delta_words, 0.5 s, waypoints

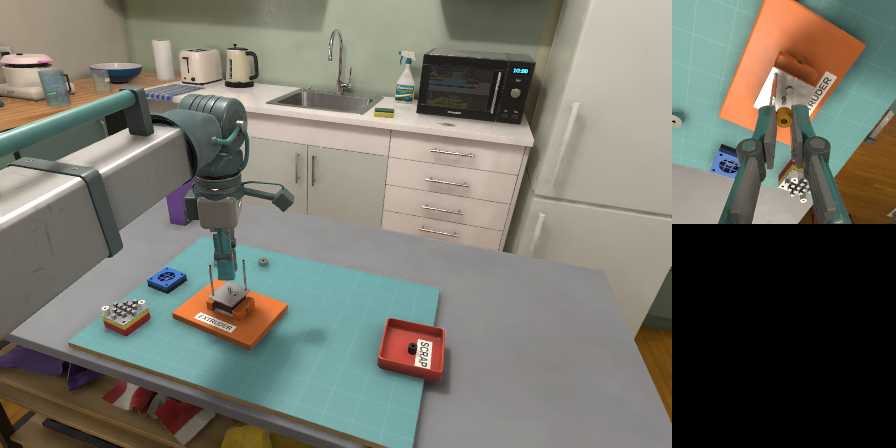R -156 370 541, 0 100 0, 8 0 -100, 12. Camera 1271, 2 47 88, 100 -4 0

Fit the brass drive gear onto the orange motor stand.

R down 10 tipaway 0 close 6
